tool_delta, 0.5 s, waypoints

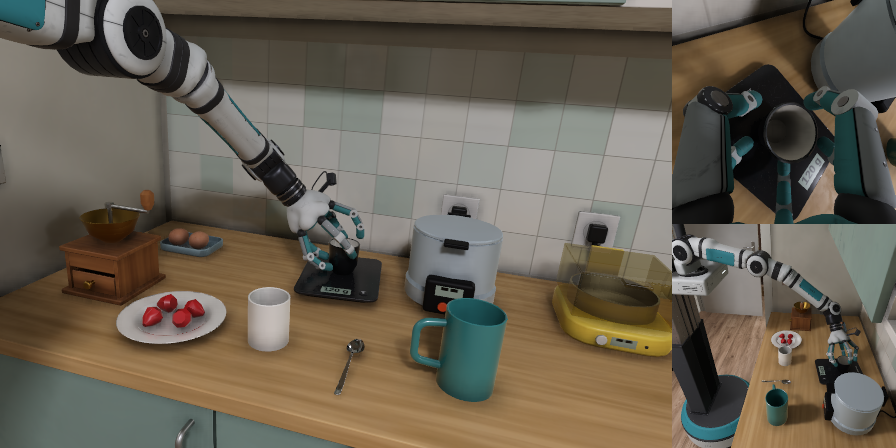R 32 352 938, 66 74 10, -9 21 -97, 89, tips 0 -54 146, 48 -16 146, 31 44 148, -30 40 146, -48 -16 146. Camera 1324, 2 30 95, 100 -6 0

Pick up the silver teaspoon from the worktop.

R503499483500500500499i500500500m500500500r500500500l500500500
